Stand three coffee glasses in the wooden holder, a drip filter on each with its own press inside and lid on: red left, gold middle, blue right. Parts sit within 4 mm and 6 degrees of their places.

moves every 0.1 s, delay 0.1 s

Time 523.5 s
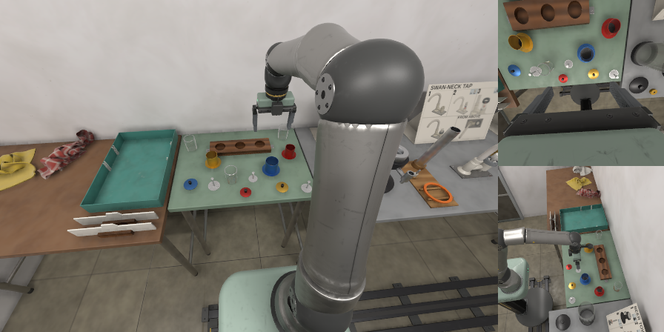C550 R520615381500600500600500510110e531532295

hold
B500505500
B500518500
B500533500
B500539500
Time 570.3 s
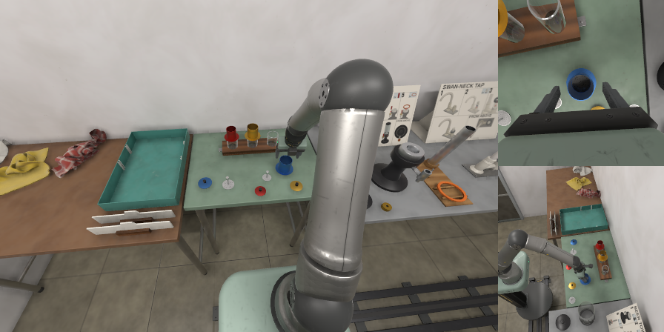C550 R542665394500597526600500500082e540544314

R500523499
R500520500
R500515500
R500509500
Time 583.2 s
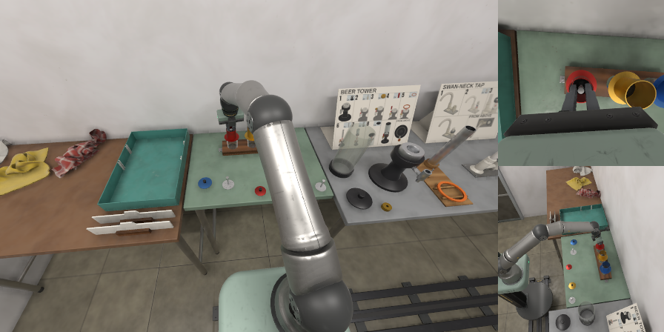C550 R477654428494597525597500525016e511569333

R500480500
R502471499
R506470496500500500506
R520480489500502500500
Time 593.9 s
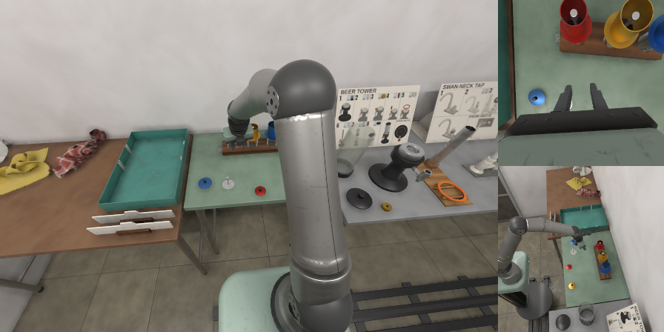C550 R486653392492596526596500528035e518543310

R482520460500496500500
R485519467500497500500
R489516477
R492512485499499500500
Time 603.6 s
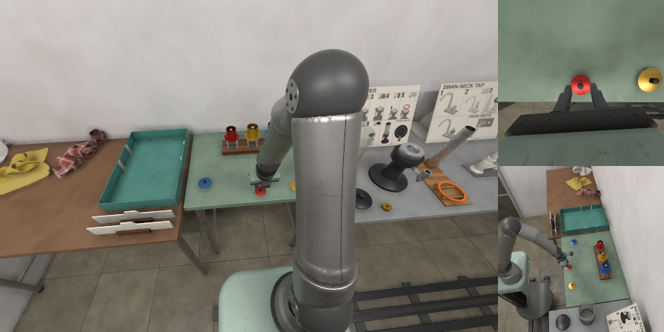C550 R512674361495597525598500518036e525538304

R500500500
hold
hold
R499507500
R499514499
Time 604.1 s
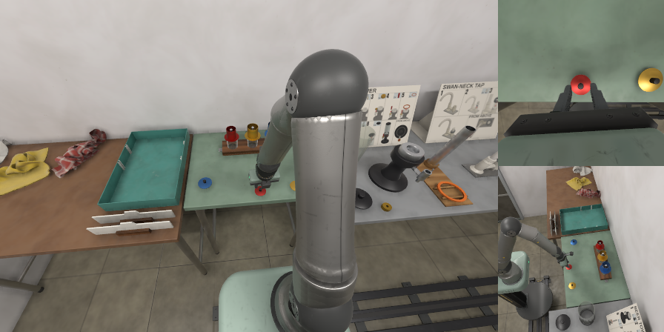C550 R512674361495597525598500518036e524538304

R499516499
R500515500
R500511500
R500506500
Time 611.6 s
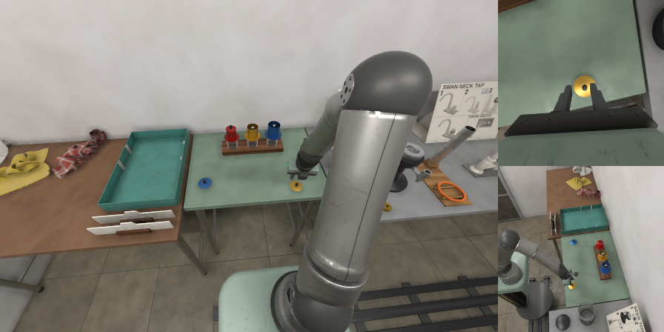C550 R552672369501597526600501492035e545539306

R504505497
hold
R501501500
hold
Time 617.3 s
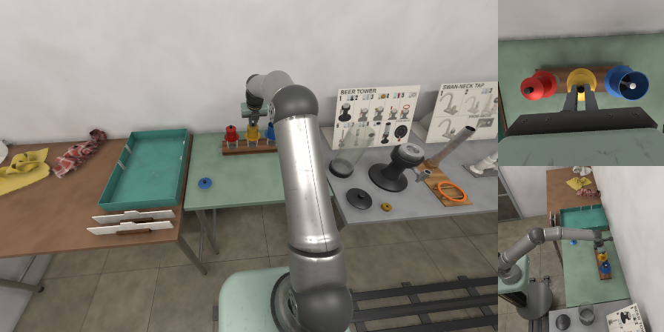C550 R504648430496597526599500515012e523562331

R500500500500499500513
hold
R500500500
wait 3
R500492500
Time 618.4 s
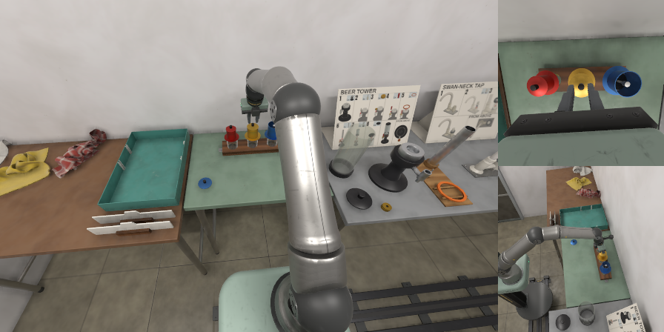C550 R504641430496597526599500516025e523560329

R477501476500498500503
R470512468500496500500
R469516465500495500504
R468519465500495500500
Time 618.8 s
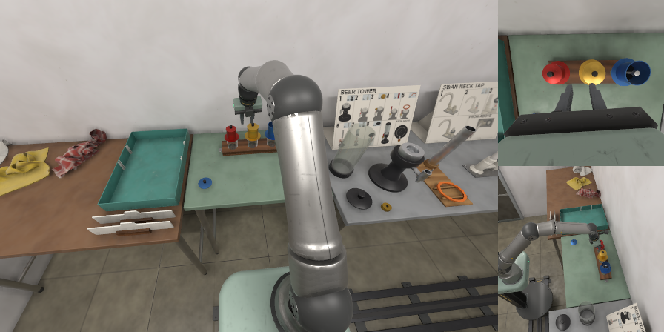C550 R495639421495596526598500519032e520553323

R467520465499494500500
R468521465499494500500
R468521466500494500500
R468522466500493500500
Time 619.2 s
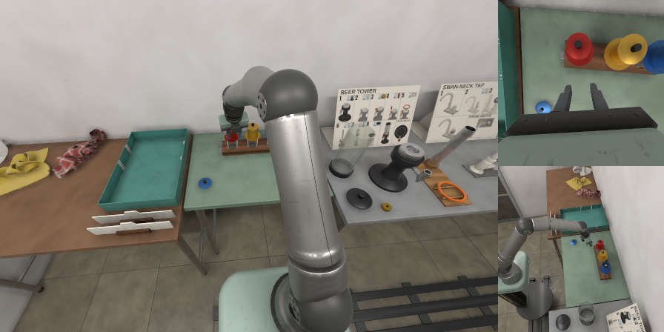C550 R481648405493597525596500527036e515549316

R468522466500493500500
R468523465500494500500
R468524466500494500500
R469524467499494500500
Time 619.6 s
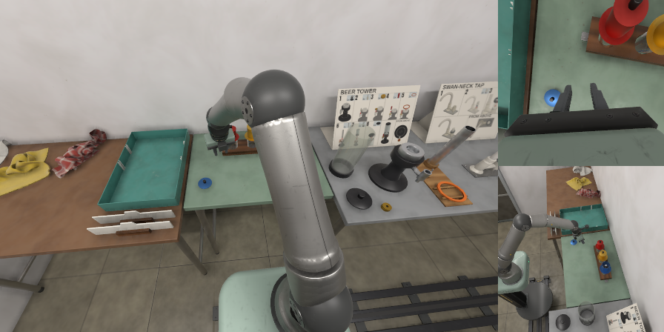C550 R467658390491596525593500537036e508547312

R471524468499495500500
R474522472500496500500
R480519478500497500500
R487515485500498500500
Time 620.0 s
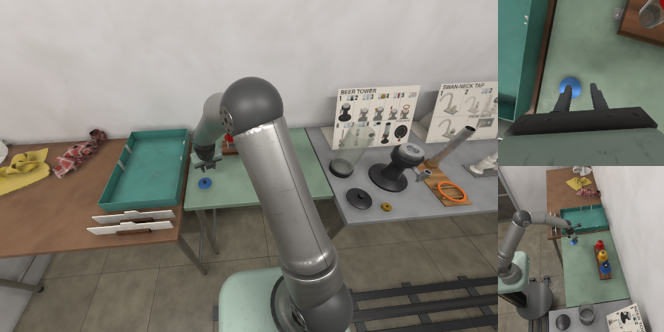C550 R454668376489597523590500544036e500549310

R491511490
R494507495500499501500
R498505498
R500503499
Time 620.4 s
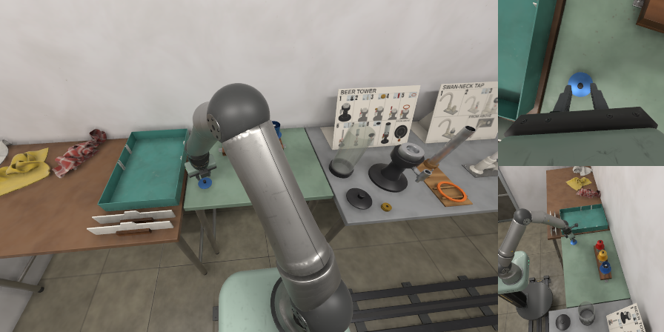C550 R449673371488597523589500546036e496551310

hold
hold
hold
R499507500
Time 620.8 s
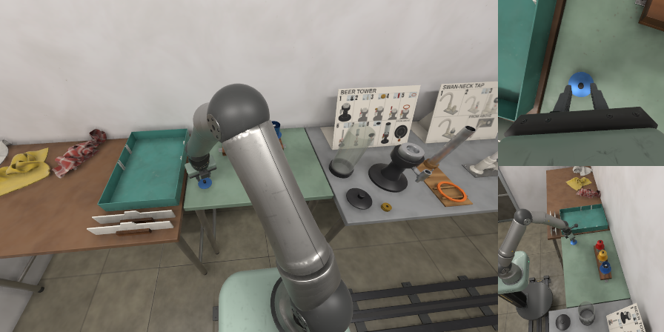C550 R449674371488597523589500546036e495551310

R499514500
R499517500
R500515499
R500511500
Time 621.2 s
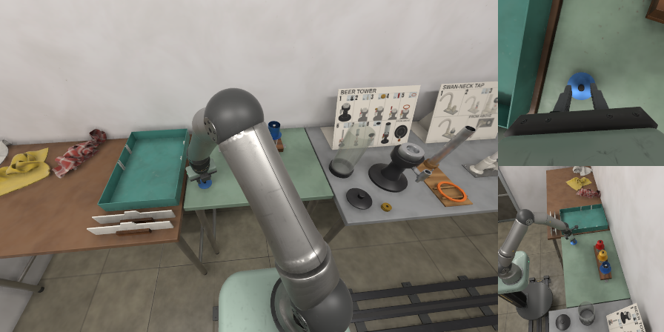C550 R449679371488597523589500546036e493554312

R500506500
hold
hold
R500500500500500500472
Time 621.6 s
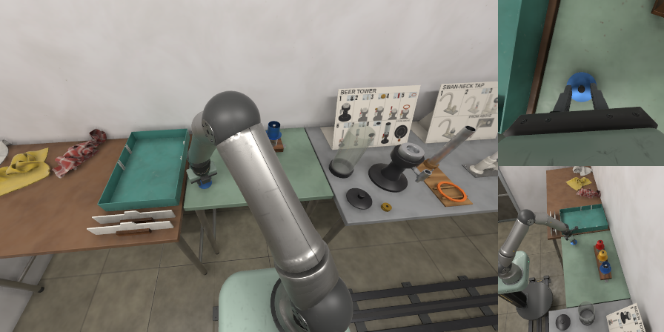C550 R449682371488597523589500546036e492556313

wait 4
R500500500500500500495
hold
hold
R501492501
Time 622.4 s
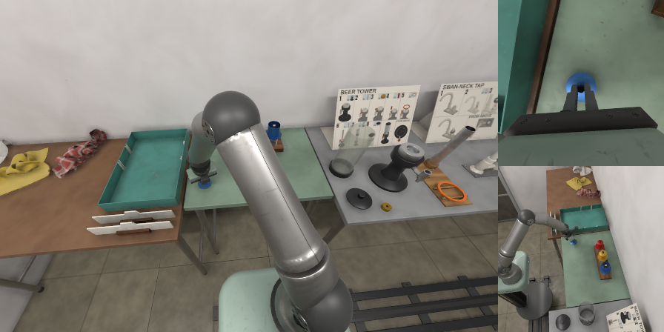C550 R449682371488597523589500546012e492556313

R503484502
R512478508500501500500
R522475517500503500500
R530474523500504500500
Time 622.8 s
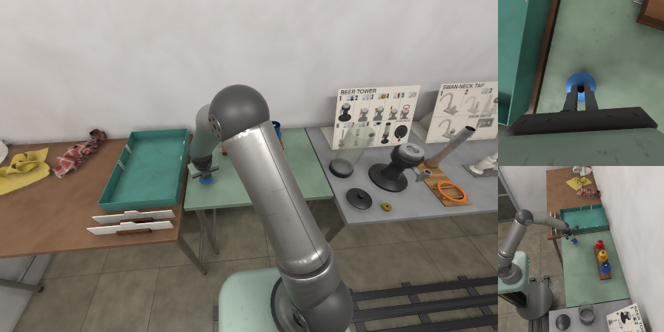C550 R453675374488596523589500545012e496552311

R534474526500504500500
R536474528500505500500
R537475528500506500500
R537476528500506499500
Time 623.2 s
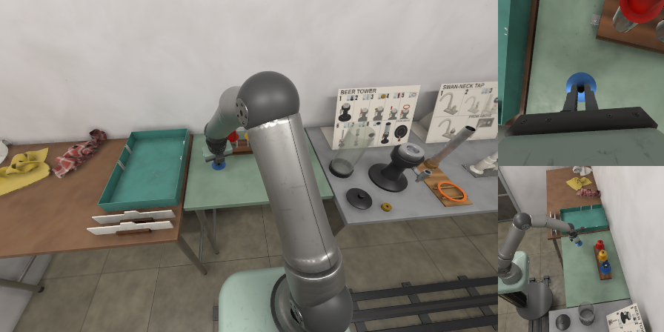C550 R467663385490596524592500538012e507548312

R537477529500507499500
R538478529500507500500
R538479529500507500500
R538479529500507500500
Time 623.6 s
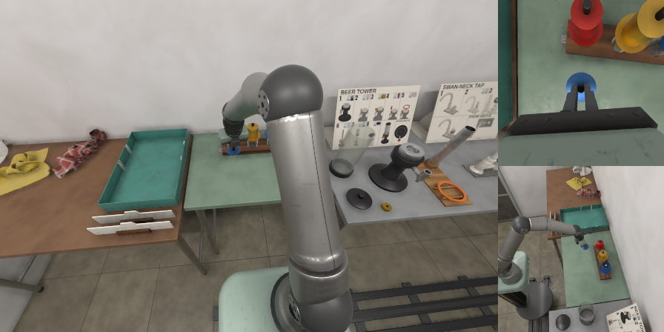C550 R484653398493597525596500529012e516546313

R538480529500507500500
R539481529500507500500
R539482530500506500500
R539483530500506500500
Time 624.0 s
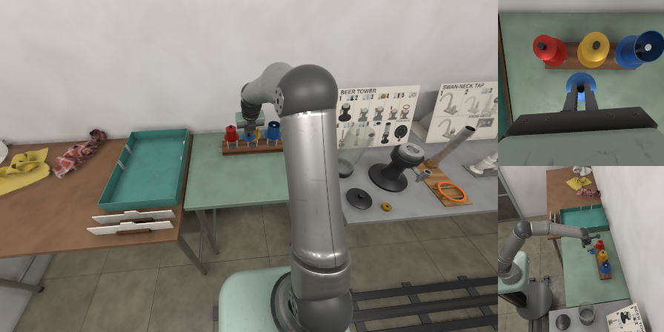C550 R501644411495597525598500518012e523547317

R540484530500506500500
R541486530501506500500
R540490530501505500500
R535496527500504500500
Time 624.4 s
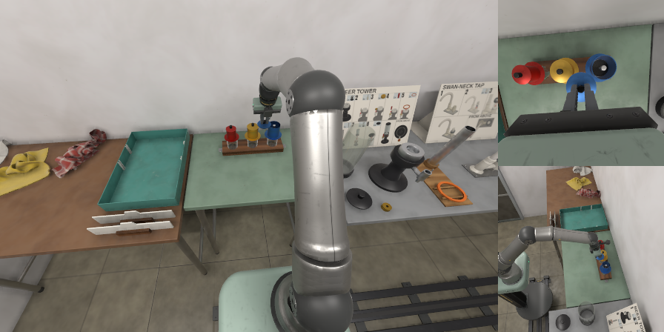C550 R519638424497597526600500510012e529552323

R528502522500503500500
R519507515501502499500
R510509508
R504508504500501500500
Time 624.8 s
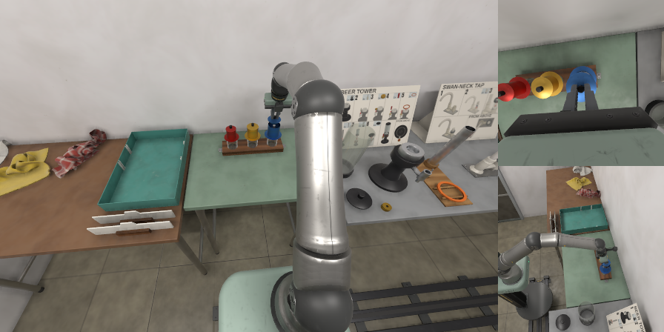C550 R529639433499597526600500506012e534559330

R502506501
hold
hold
hold
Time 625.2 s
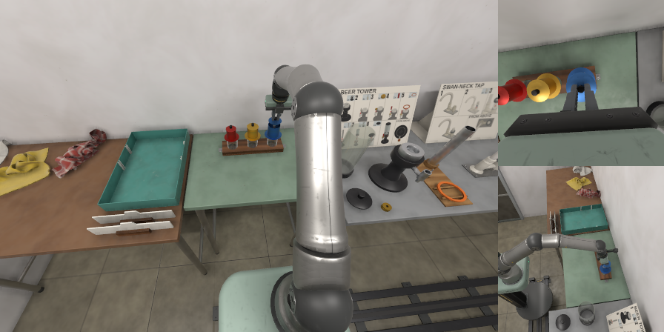C550 R530641433499597526600500505012e534560331

R499505500
R498510499
R499512499
R500510500
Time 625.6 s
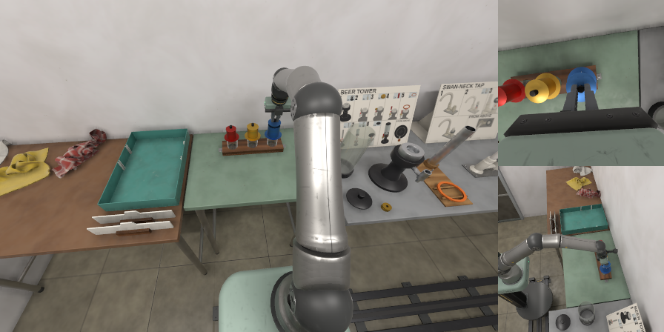C550 R530644433499597526600500505012e534561331

R500507500
R500504500
R500502500
hold
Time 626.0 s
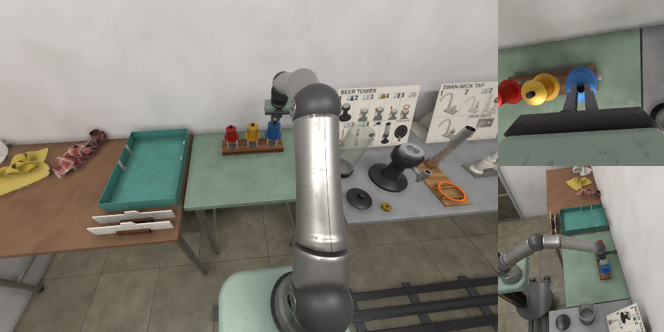C550 R530647433499597526600500505012e534562332

hold
R500501500500500500513
hold
hold
hold
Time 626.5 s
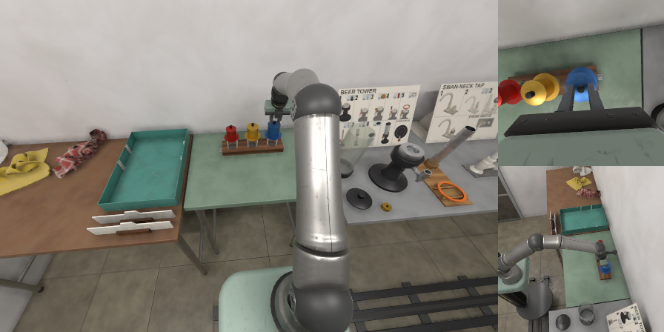C550 R530647433498597526600500505025e534562332

hold
hold
R500491500
R500481498
R497473491
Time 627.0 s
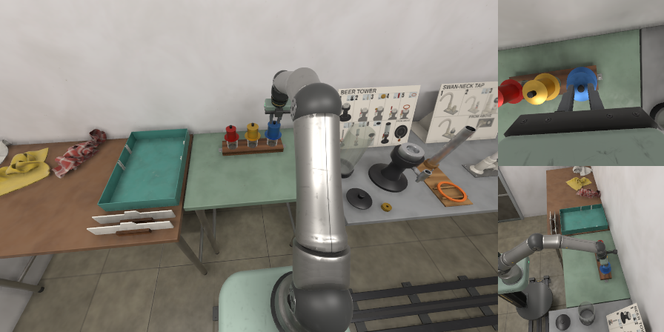C550 R530644433498597526600500505025e534561331

R494471482500499500521
R490471470500497500500
R488473461500497500540
R488479461500497500500
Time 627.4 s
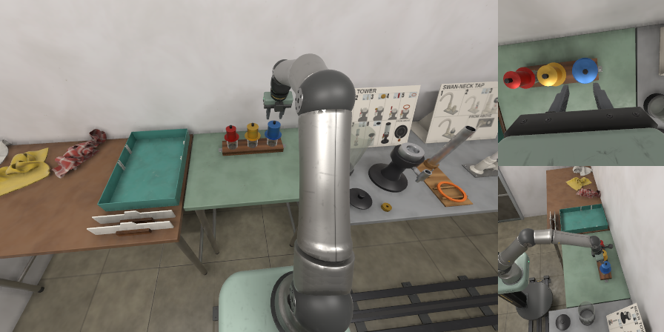C550 R526632423498596526600500508061e533551323

R489487466499497500522
R492495475
R494500482499499500521
R497503491
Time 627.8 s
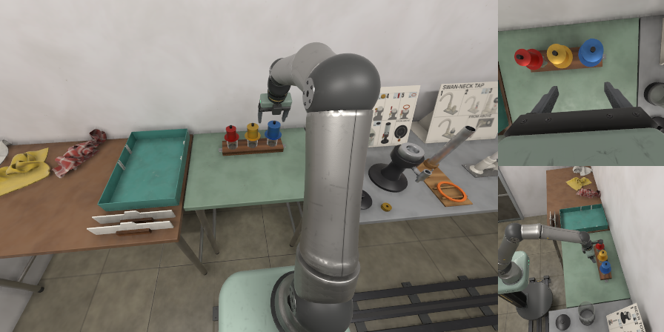C550 R522627410497597526599500511104e532541310

R499504497
R500503499
hold
hold
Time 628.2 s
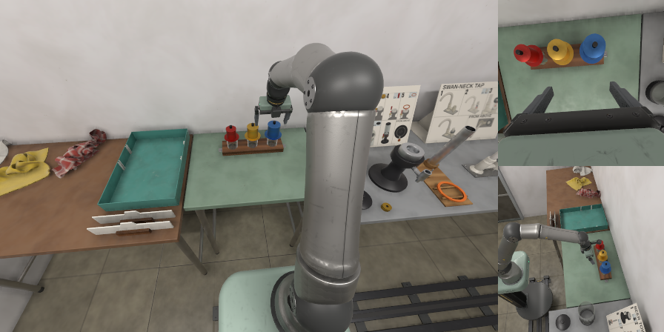C550 R522628408497597526599500511110e532540308

R500501500
hold
hold
hold
hold
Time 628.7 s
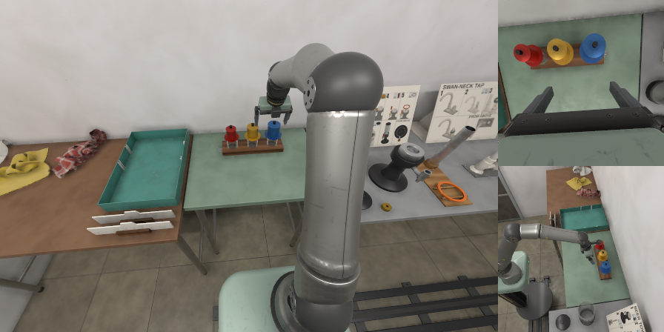C550 R522629408497597526599500511110e532540308

hold
hold
hold
hold
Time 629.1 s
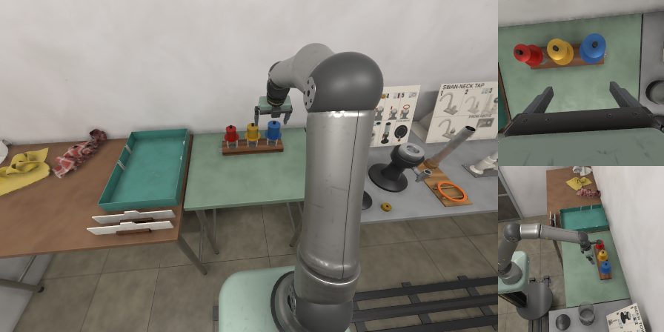C550 R522629408497597526599500511110e532540308

hold
hold
hold
hold
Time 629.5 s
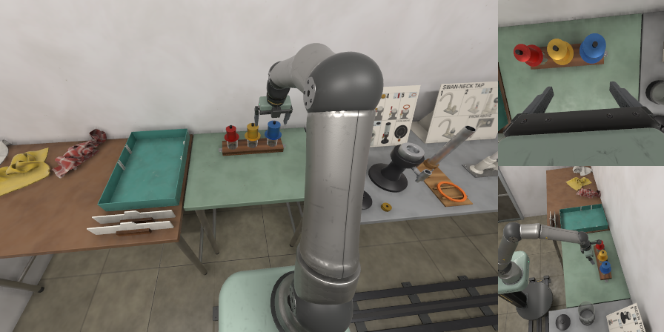C550 R522629408497597526599500511110e532540308

done
